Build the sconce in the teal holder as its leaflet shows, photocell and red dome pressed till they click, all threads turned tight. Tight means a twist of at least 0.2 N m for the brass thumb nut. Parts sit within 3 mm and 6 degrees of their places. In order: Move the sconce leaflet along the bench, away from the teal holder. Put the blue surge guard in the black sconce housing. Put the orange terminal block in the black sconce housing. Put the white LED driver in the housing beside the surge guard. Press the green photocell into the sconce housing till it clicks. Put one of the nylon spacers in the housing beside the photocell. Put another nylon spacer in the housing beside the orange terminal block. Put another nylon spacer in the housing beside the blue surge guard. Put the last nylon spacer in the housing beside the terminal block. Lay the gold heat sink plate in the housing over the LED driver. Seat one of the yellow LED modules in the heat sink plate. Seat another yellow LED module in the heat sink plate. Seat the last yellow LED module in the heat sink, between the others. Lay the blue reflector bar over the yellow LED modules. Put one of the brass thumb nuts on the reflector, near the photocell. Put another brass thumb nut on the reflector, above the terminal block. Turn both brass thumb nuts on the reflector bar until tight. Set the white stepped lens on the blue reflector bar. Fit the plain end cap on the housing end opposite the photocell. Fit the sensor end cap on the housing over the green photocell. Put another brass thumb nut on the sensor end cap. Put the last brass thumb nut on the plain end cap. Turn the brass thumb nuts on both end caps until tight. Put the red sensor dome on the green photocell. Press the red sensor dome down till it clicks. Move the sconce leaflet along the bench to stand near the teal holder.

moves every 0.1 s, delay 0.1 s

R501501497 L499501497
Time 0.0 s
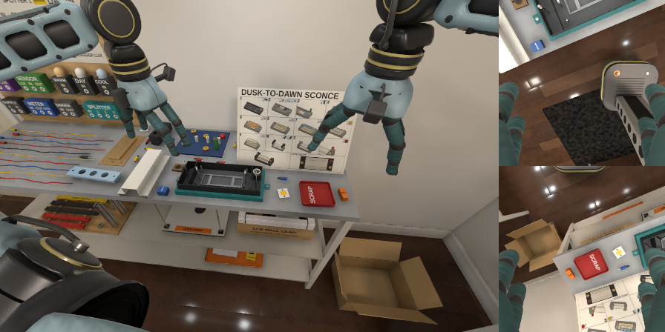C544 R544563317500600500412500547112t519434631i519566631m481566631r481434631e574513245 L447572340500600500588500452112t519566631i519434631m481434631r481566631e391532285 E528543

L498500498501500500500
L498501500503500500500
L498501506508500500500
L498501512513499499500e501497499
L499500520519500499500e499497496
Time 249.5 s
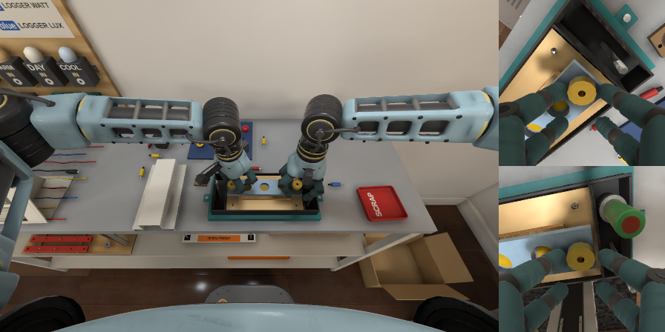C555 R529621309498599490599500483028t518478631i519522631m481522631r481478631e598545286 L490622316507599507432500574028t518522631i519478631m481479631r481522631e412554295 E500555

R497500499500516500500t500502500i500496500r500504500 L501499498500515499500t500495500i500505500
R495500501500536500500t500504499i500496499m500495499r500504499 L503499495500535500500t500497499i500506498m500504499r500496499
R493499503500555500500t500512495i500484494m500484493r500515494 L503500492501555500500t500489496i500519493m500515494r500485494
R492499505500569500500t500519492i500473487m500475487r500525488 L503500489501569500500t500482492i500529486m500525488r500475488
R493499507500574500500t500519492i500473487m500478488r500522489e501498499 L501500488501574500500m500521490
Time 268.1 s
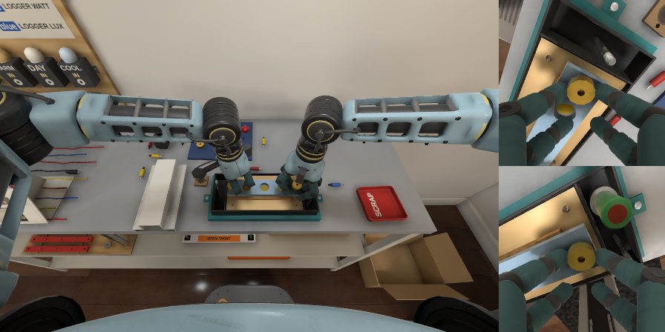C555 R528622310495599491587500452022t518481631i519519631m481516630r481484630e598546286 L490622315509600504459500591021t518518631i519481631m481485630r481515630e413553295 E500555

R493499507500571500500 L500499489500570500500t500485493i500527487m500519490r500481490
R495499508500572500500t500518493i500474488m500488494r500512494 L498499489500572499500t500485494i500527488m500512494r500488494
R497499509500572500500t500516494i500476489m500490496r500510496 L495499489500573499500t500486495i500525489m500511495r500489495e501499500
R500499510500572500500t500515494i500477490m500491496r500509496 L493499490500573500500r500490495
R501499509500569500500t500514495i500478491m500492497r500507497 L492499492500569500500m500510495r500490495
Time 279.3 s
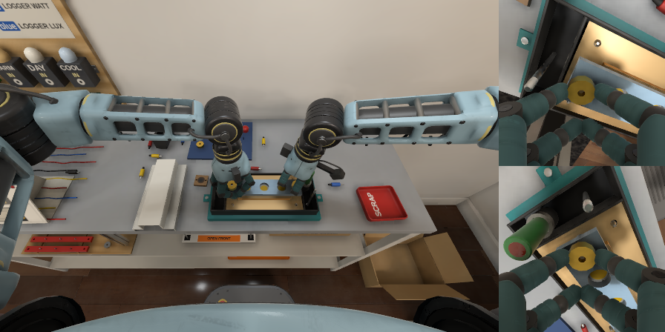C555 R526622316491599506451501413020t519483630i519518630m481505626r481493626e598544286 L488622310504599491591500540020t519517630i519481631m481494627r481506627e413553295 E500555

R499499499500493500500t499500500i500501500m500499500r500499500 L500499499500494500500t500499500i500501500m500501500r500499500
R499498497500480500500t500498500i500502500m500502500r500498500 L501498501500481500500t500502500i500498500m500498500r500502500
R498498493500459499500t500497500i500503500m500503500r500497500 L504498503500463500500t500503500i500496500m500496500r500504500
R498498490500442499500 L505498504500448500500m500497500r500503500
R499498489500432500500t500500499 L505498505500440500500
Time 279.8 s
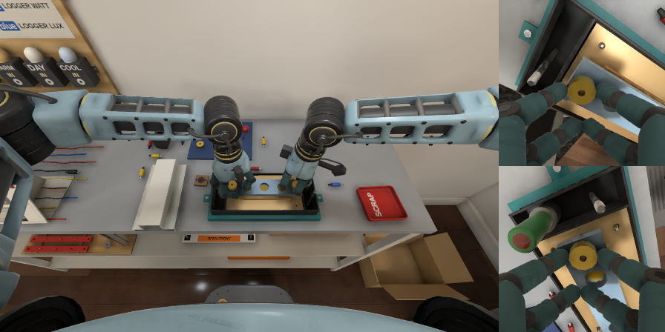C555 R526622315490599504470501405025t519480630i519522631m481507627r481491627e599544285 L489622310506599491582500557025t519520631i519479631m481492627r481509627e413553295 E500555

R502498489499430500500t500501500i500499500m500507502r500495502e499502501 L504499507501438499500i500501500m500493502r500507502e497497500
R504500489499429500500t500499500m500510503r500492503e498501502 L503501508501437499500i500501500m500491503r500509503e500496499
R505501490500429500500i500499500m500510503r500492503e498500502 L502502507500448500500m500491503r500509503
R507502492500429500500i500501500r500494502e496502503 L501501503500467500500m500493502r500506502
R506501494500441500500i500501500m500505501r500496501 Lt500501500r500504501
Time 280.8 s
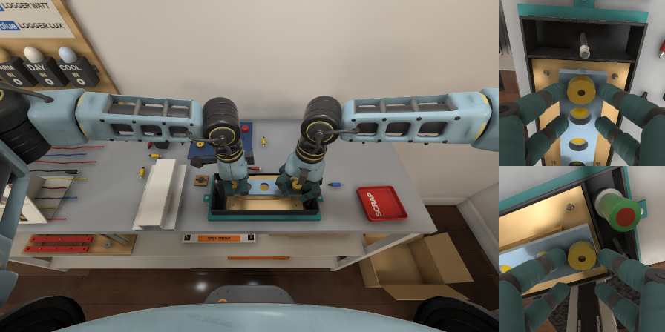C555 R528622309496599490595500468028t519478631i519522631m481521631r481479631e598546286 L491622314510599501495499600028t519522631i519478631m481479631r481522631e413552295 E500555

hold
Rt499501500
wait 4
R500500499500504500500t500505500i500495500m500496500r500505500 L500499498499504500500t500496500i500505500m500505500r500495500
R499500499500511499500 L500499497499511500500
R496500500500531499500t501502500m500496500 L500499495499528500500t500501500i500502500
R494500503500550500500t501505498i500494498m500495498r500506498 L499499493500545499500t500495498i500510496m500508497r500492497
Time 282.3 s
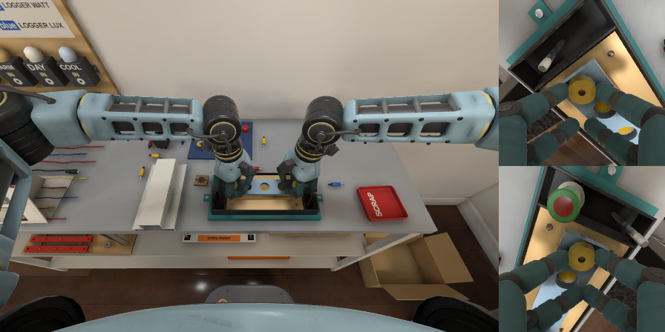C555 R526622312491599496533500406020t518482630i519518630m481506626r481495626e598545286 L490622310508599492570500572021t519519630i519482631m481491628r481509628e413553295 E500555

R502499509501568500500i500480492m500493497r500507497e500497500 Lt500491497i500516494m500504498r500496498
R502499506500549500500t501513495i500481492m500494497r500506497e498496501 L499499498500508500500t500490497i500517494m500505498r500496498
Rt500512496i500483494m500496498r500504498 L500499499i500519493m500506498r500495498
Rt500510497i500485495m500499499r500502499 Lt500489496i500520492m500506497r500494497
Rt500509497i500487495m500499500r500501500 Lt500488496i500521492m500507497r500493497
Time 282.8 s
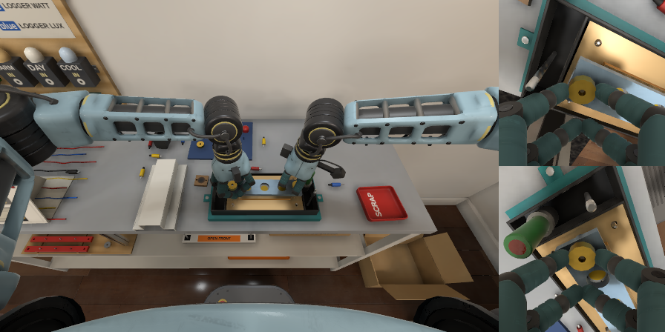C555 R526622316491599505453500412020t518482631i519518631m481507627r481494627e598544285 L488622309504599490591500540020t519518630i519482631m481494627r481507627e413554295 E500555

Rt501508497i500488495m500501500r500499500 Lt500487495i500522491m500508496r500492496
Ri500488496 Lt500488495i500521491m500507496
R500500499501498500500t500504499i500494498 L500499499500498500500t500494498i500511496m500504498r500496498
R500499498500495500500t499500500i500499500m500499500r500501500 L501499500500494500500t500501500i500500499m500499500r500501500
R499499496500481500500t500498500i500502500m500502500r500499500 L502499501500480500500t500502500i500498500m500498500r500502500
R499498493500459500500t500496500i500504500m500504500r500496500 L505498503500459500500t500503500i500497500m500497500r500503500e498497500
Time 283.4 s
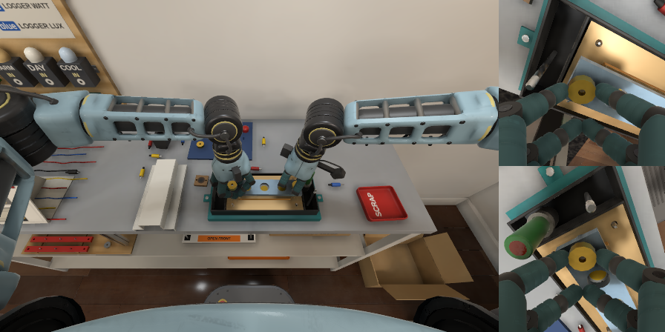C555 R526622316491599505455500411023t517481631i519520631m481508627r481493627e598544285 L488622310505599490590500544023t519519630i519480631m481493627r481507627e413554295 E500555

R499498490500441500500e500501500 L506498505500441500500e498495499
R500497489500431500500i500501500m500506501r500493501 L505498507500432500500t500501500r500502500
R501498489500428500500m500507502r500491502 L504498508500429500500t500499500
R503499490500427500500t501500500m500508503r500491503 L502499509500428500500t500499500m500493502r500506502
R506501491500427500500r500493503 L500500509500427500500t500500501m500490503r500509503
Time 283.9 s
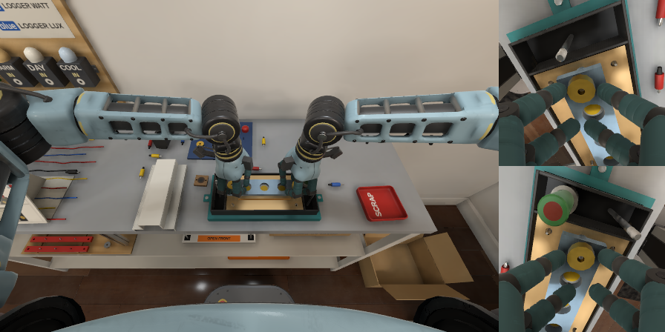C555 R526621312491600496541500409029t518478631i519523631m481516629r481485628e599545285 L491621313511599497523500597026t519521630i519478631m481491627r481510627e412552295 E500555

R508502492500427500500m500505502r500495502e496503503 L498502509500427500500m500490503r500509503
R507502493500440500500e497499502 L497502507500440500500m500493502r500507502
R504501496500463500500e497498502 L498501504500463500500t500501500m500495501
R502500498500484500500e499500501 Lm500497501r500503501
hold
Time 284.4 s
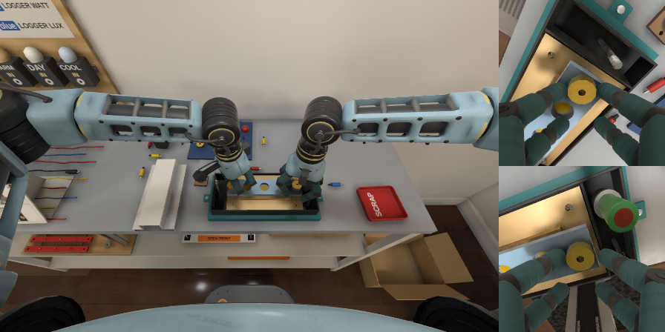C555 R529622309497599490595500470028t519478631i519522631m481521631r481479631e598545286 L490622316509599506442500582027t519522631i519478631m481479630r481520630e412552295 E500555

hold
hold
R499499499t500505500i500495500m500495500r500504500 Lt500495500i500505500m500505500r500496500
hold
Rt500502500i500495500m500495500r500504500 Lt500495500i500505500m500505500r500495500
Rt500499500i500500501m500496500r500504500 Lt499500500i500500499m500505500r500496500
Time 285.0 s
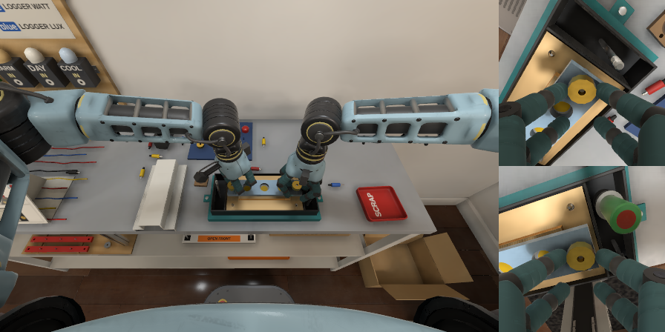C555 R529623309497599490596500472023t519480631i519519631m481518631r481481631e598546286 L490623316509599506441500581023t519519631i519480631m481481631r481519631e413552295 E500555

Rt500505498i500493498m500494498r500505498 Lt500495498i500507497m500506498r500495498
Rt500515494i500480491m500481491r500518492 Lt500486494i500521491m500518492r500482492
Rt500523490i500468483m500471483r500528484 Lt500478490i500533484m500528484r500472485
Rt500525489i500466480m500473483r500527484 Lt500476488i500536480m500526483r500473483
Rt500524489m500479487r500522487 Lm500521486r500479486
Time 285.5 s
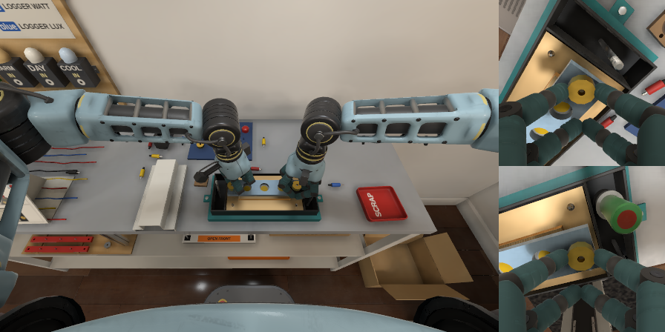C555 R529623309497599490596500472019t519482630i519517631m481505626r481494626e598546286 L490623316509599506441500581019t519517630i519482630m481495627r481506627e413552295 E500555

Ri500466480 Lm500521487r500479487
Rr500521487 Lt500477489
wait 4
R500498498
hold
hold
R499498499500510500500 L501499497500511500500
R497498500500519500500 L502499496500523500500
R496499500500527500500 L502499495500532500500
R496499500500528500500 L502499494500534500500
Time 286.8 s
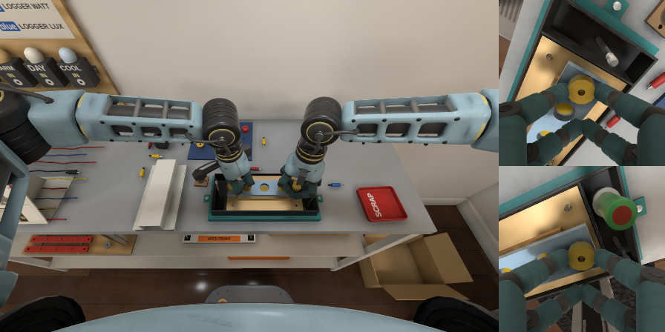C555 R528623309496599490592500460019t519483630i519517631m481504626r481494627e598546286 L490623315510599504454501589018t519517630i519482630m481495626r481505626e412552295 E500555

R497499500500524500500 L501499494501535500500
R498498500500518500500 L500499494501535500500
L500499494501535500500
R499498499501505500500 L499499494500534500500
L499499495500527500500
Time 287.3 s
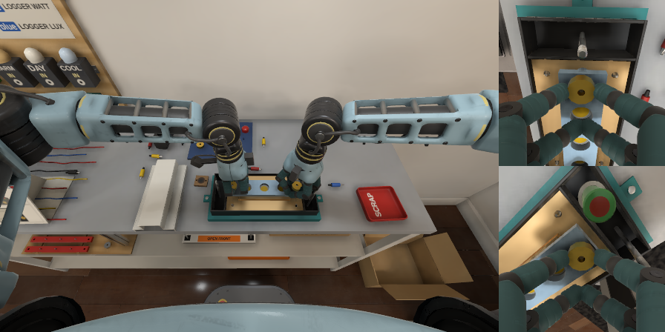C555 R527623310493599491577500436019t518482630i519517631m481504626r481494627e598546286 L491623313511599499504500600018t519517630i519482630m481495626r481505626e412553295 E500555

R500499499 L499499496500519500500
R500499499500501499500 L499499498500511500500
hold
hold
hold
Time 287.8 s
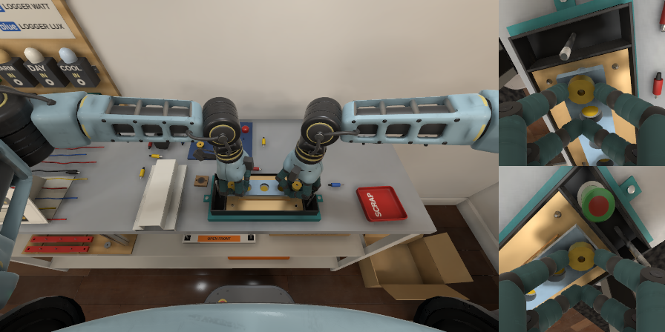C555 R527623310494599492576499436019t518482630i519517631m481504626r481494627e598546286 L491623312511599496526501596018t519517630i519482631m481495626r481505626e412553295 E500555

hold
R499498500500508500500 L499499497501511500500
R498498500500516500500 L498499496501523500500
R498498501500522500500 L497499495501531500500e501498501
R498499501501523500500 L497499495500533500500e501497500
R498499501501520500500e501497499 L497499496500527500500
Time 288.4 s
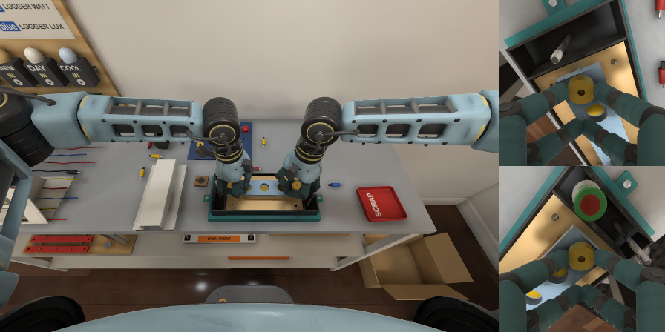C555 R526623310493599492567499426019t518482630i519517631m481504626r481494627e598546286 L490623311510599495545500589018t519517630i519482631m481495626r481505626e412554295 E500555

R498498500501516500500 L498499497500520500500
R499498500500510500500
Ri499465479
L499499499
hold
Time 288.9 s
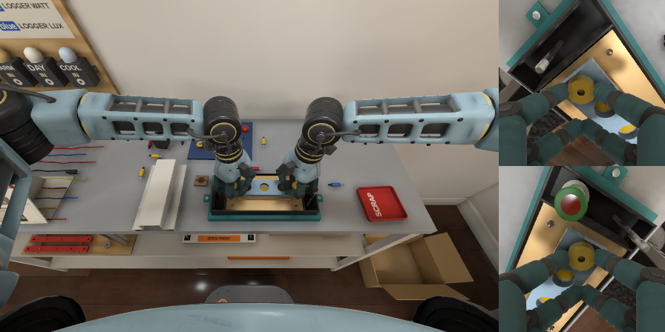C555 R526622311491599494551500414019t518482630i519517631m481504626r481494627e598545285 L490622310508599492567500574018t520517630i519482631m481495626r481505626e413552295 E500555

hold
Rt501512496i499481492m500489494r500511494 L498499498501511500500
Rt501500500i500499500m500499500r500499500 L497499497501519500500
Rt500498500i500502500m500502500r500498500 L497499497500522500500
Rt500496500i500504500m500504500r500497500 L497499498500518500500
Rr500498500 L498499498500511500500
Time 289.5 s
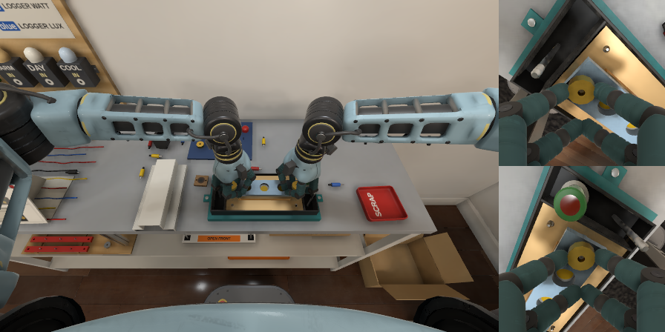C555 R526622311491599494550500414023t518480631i519519631m481506627r481492627e598545285 L489622310507599492578500563019t520517630i519482631m481495626r481505626e413553295 E500555

Rr500498500
Rt500501500m500508502r500493502
Rt500501500m500511503r500491503
Rt501500500m500511503r500490503
Rm500508502r500493502
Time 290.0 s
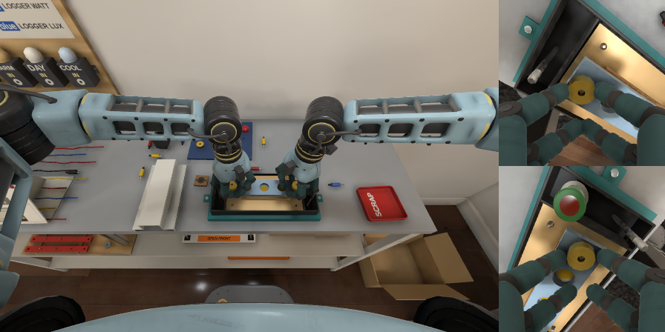C555 R526622311491599495550500413027t518478631i519522631m481514628r481486629e598545285 L489622310506599491583500556019t520517630i519482631m481495626r481505626e413553295 E500555

Ri500501500r500495501
Rm500503501r500497501
R499500499
hold
Lt498477490i501536480
hold
Li501536480
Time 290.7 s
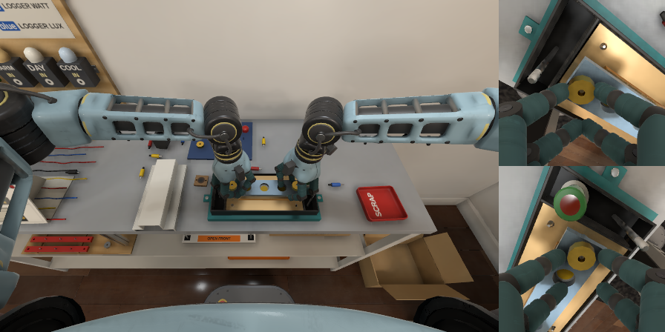C555 R526622311491599495550500413029t519478631i519523631m481522631r481478631e598545285 L489622310506599491583500556019t520517630i519482631m481495626r481505626e413553295 E500555

Li501536480
Li501536479
R499494499t500488500i500512500m500512500r500488500 Lt500488496i501520492m500511494r500489494
R499483499t500487500i500513500m500513500r500487500 Lt501500500i500499500m500499500r500499500
R503471499500496499500m500511500 Lt500502500i500498500m500498500r500502500
R511461501501489499500 Lt499504500i500496500m500496500r500504500
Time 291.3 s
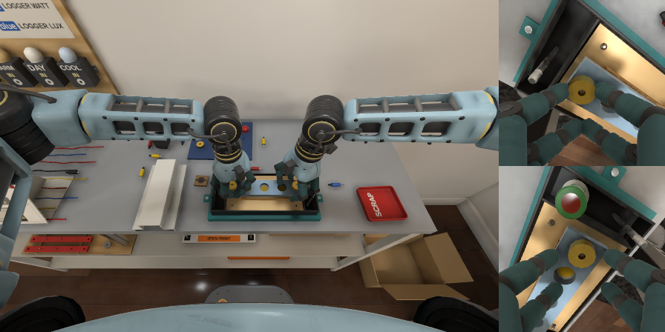C555 R526620311491599494550500413045t519469631i519530631m481530631r481470631e598545285 L489622310506599491583500556020t520518631i519481631m481494627r481506627e413553295 E500555

R523461504501477500500 Lt499510500i500490500m500486502r500514502
R536469507501464500500 Lt499524500i500478500m500471504r500528504
R546481509501454500500r500499500 L500494499t500519500i500481500m500471503r500528503
R551491510501449499500e521502478 L500483499t500511500i500488500m500479502r500521502
R553496510501448499500 L496470500500501500500m500489500r500512500
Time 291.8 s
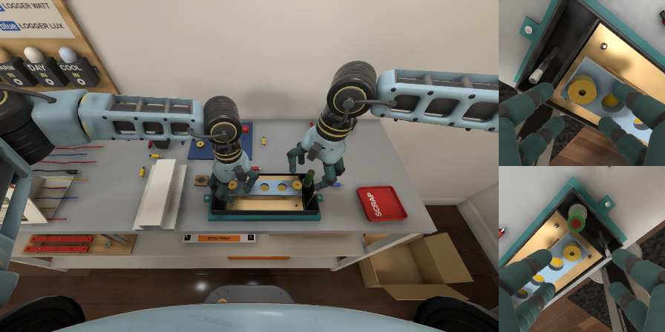C555 R536607313493600494577501437054t519465631i519535631m481535631r481465631e606542278 L489622310506599491583500555060t519539631i519463631m481470631r481529631e413553295 E500555

R553499510502448499500 L488460501500503500500r500506500
R553499510502447499500 L473457502501507500500m500497500
R552499510502447499500 L454463503502513501500
R552499510502447499500 L437471505503519501500
R551499510502448499500 L426479506504522502500
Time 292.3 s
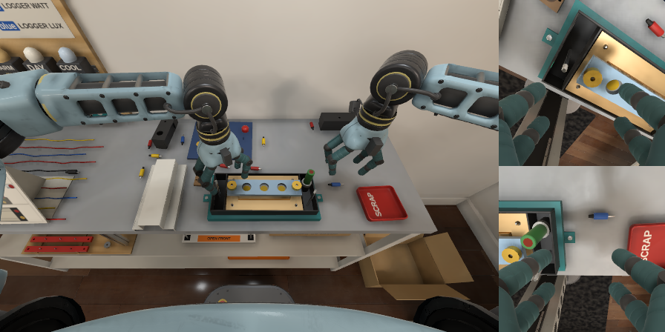C555 R559606318499600493600502509054t519465631i519535631m481535631r481465631e614544268 L481607311506600492587499549066t519541631i519459631m481459631r481541631e405546291 E500555

R549499509502451499500 L421484506504524502500
R544500508502456499500e509502484 L420487506504524503500e455499454
R534500506501467498500 L423497505504523502500
L428513505503522502500
R507499501500493499500 L441532504503518502500
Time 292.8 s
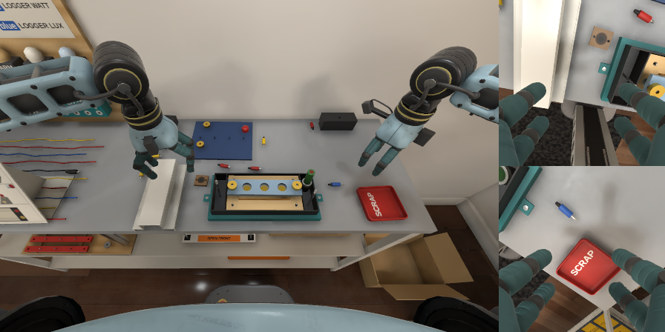C555 R579605322502600497572501570054t519465631i519535631m481535631r481465631e619546260 L450600314502600497598498518066t519541631i519459631m481459631r481541631e384546273 E500555

L460547502502512502500
L479552500
R501500499 L492548499
L498536499
L500520499
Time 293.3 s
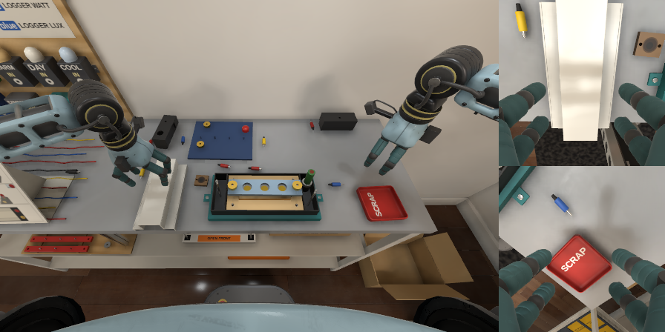C555 R581605323503600497567500574054t519465631i519535631m481535631r481465631e619546259 L434617315501600499600499501066t519541631i519459631m481459631r481541631e378553263 E500555

hold
hold
hold
L500507499
L500514499
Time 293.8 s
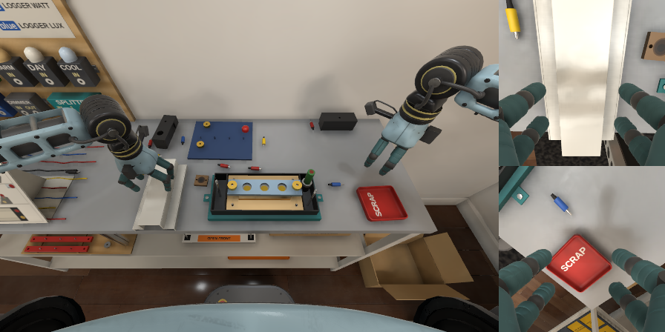C555 R581605323504600497567500574054t519465631i519535631m481535631r481465631e619546259 L433622315500600500600500501066t519541631i519459631m481459631r481541631e378554264 E500555

L500521499
L499522499e503503505
L499520499
L500517499
L500511499
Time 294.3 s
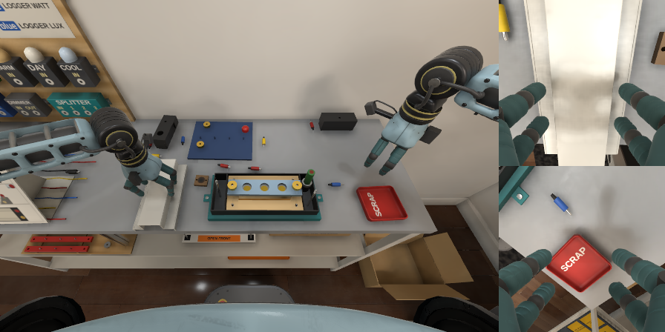C555 R581606323504600497567500574054t519465631i519535631m481535631r481465631e619546259 L433630315500600499600500501066t519541631i519459631m481459631r481541631e379556265 E500555

hold
hold
hold
Lt500494500i500505500m500506500r500494500
Lt500498500i500502500m500502500r500497500
Lt500493499i500510499m500511499r500489499
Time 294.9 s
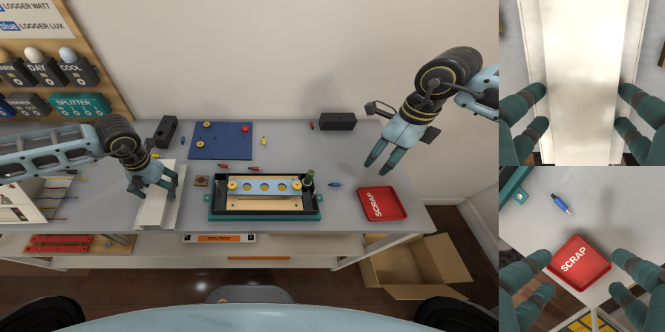C555 R581606323504600497567500574054t519465631i519535631m481535631r481465631e619546259 L433633315500600500600500501064t519540631i519460631m481460631r481540631e379556265 E500555

Lt500495500i500505500m500505500r500495500
Lt500495500i500505500m500505500r500500501
Li500506500m500506500r500494500
Lt500491499i500515498m500515498r500484498
Lt500485497i500524495m500524495r500475494
Lt500484497i500525494m500525494r500474494
Lr500475494
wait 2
R500500499501499500500 L500490499
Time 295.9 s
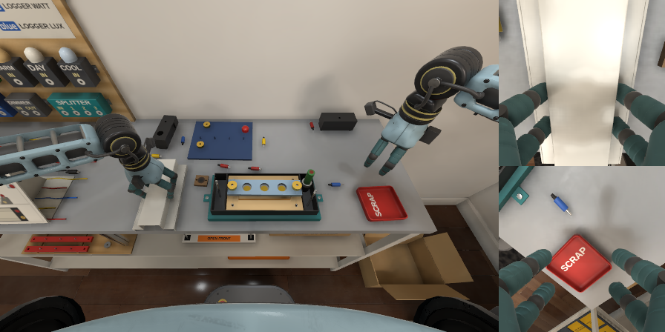C555 R581606323504600497567500574054t519465631i519535631m481535631r481465631e619546259 L433633315500600500600500501052t519534631i519466631m481466631r481534631e379556265 E500555

R500501500 L501480499
L503468500500496500500
L508459502500491500500
L517454507500480500500
L526451511500470500500
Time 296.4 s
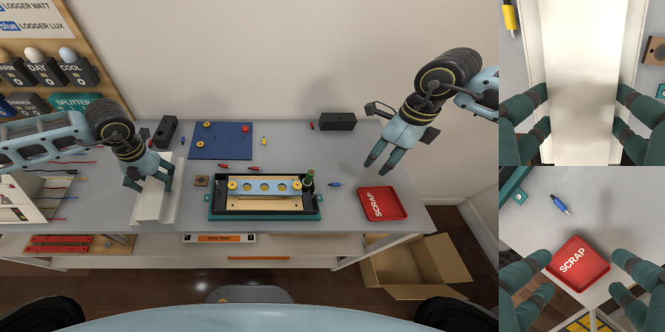C555 R581606323504600498567499574054t519465631i519535631m481535631r481465631e620547259 L435622316500600500600500508052t519534631i519466631m481466631r481534631e379554265 E500555

L533452515500460501500
L537454516500456500500e526480533
L537458516500456500500
L535464514500459500500
L528479511500467500500
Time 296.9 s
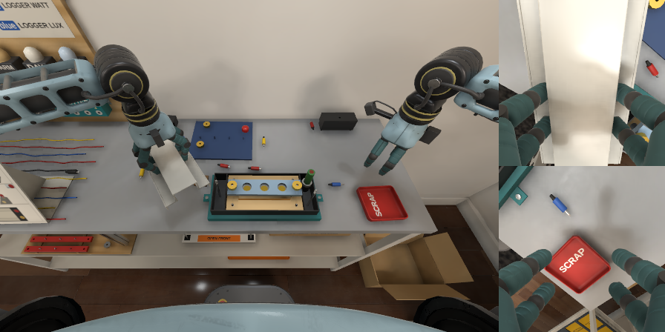C555 R581606323504600497567499574054t519465631i519535631m481535631r481465631e619546259 L449603322500600500579500561052t519534631i519466631m481466631r481534631e386547275 E500555

L521494508500475500500
L512502504500485500500
L505503501
hold
L499500499
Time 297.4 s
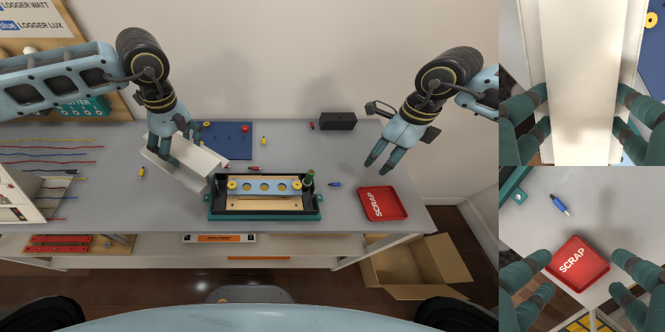C555 R581606323504600498567499574054t519465631i519535631m481535631r481465631e619547259 L456600325499600500558501582052t519534631i519466631m481466631r481534631e393544282 E500555

hold
hold
B499498503
B496492512
B493484526
B489475540
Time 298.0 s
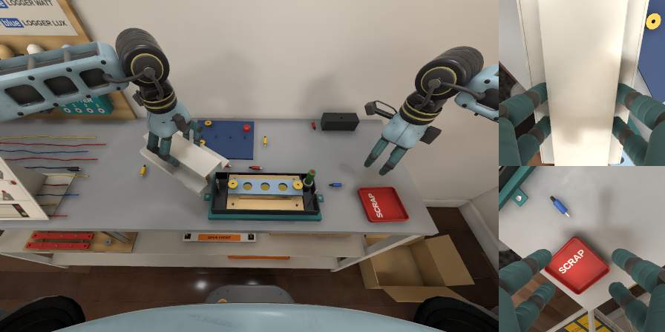C555 R581606323504600497567499574054t519465631i519535631m481535631r481465631e620546258 L456600325500600500558500582052t519534631i519466631m481466631r481534631e394544283 E500555

B486467552
B484460562
B482455570
B481451575
B480449578
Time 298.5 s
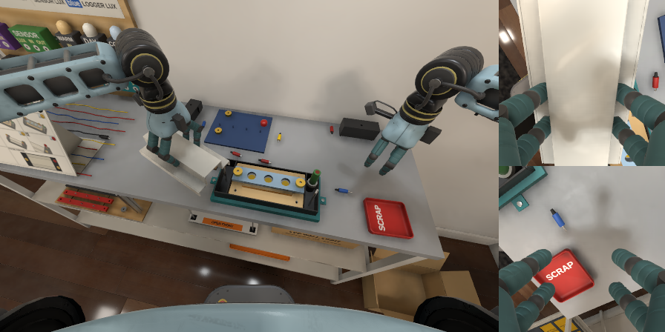C555 R581606323504600498567499574054t519465631i519535631m481535631r481465631e618547257 L456600325500600500558500582052t519534631i519466631m481466631r481534631e393544286 E500555

B481449578
B481452575
B482455570
B484460562
R499499499 B487467552
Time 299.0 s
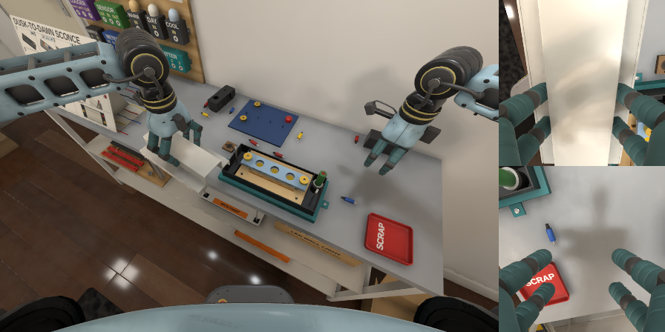C555 R581606323503600497567500574054t519465631i519535631m481535631r481465631e618547258 L456600326500600500558500582052t519534631i519466631m481466631r481534631e392544286 E500555

B489475540
B492483527
B496492513
hold
hold
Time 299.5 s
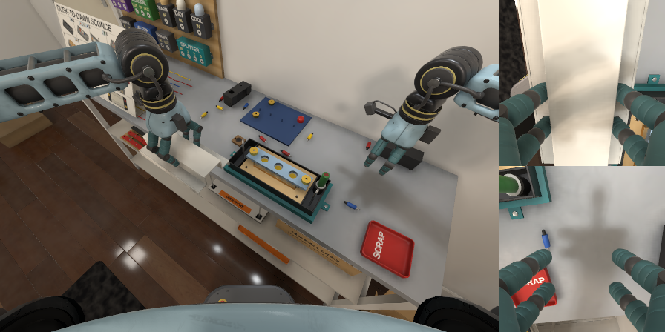C555 R580606323503600498567500574054t519465631i519535631m481535631r481465631e619547260 L456600326499600500558500582052t519534631i519466631m481466631r481534631e392545282 E500555

hold
hold
hold
hold
hold
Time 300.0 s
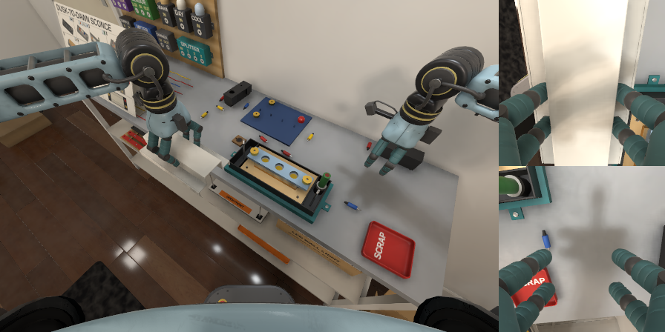C555 R581606323503600498567499574054t519465631i519535631m481535631r481465631e619547259 L456600325499600500558500582052t519534631i519466631m481466631r481534631e393544282 E500555

hold
R510497507500499500500t500490500i500509500m500510500r500491500 L513494500
R522493516500498500500t500478500i500521500m500521500r500479500 L528489501
R536490527500497500500 L546483502
R544489533500496500500 L556481503
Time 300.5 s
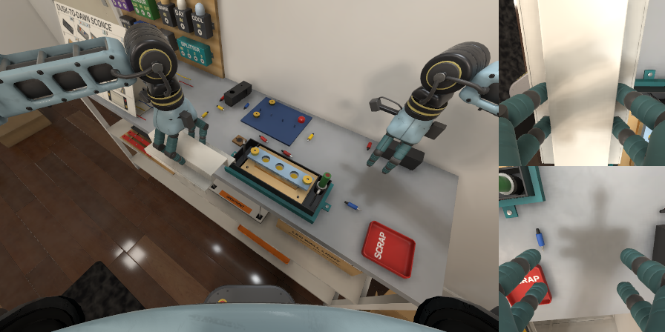C555 R585604326503600497566500575082t519450631i519548632m481548632r481452632e620546260 L462598326500600500558500582052t519534631i519466631m481466631r481534631e396544284 E500555

R550488538500495500500 L563478504
R553490540501494500500 L567476504
R552501540501494499500 L569474503501500499500
R548517536501495499500m500501500 L571474503
R535533526501496498500 L572477503
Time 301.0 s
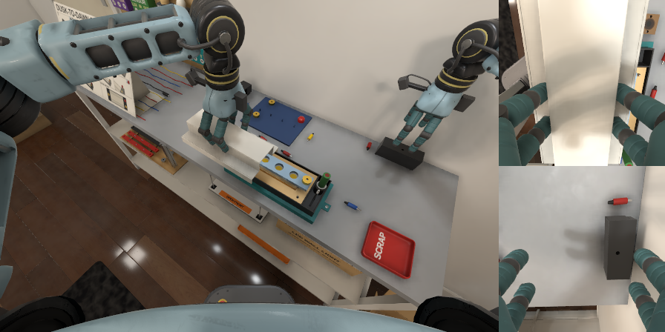C555 R606602343502600497560501580097t519443631i519556631m481556631r481444631e615545267 L489589328499600499558501582052t519534631i519466631m481466631r481534631e417539295 E500555

R522542515 L571482504
R509542506 L564501503
R503536501e495509508 L554524502
R499523500e496505506 L535548501
R498511500 L518562501e517526502
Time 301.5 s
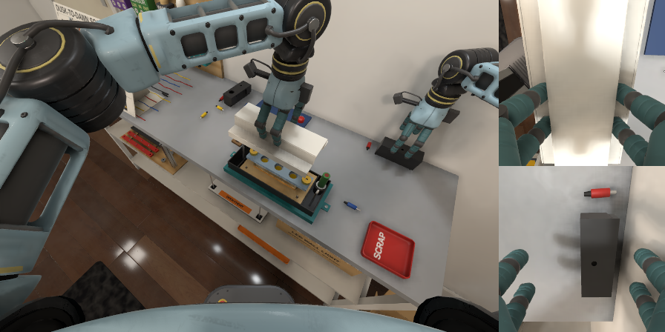C555 R614619348504600497558500582097t519443631i519556631m481557631r481444631e610551274 L516589330499600499558501582052t519534631i519466631m481466631r481534631e445538298 E500555

L505565500
L499560499
L498551498501500499500
L498541498
L499525499
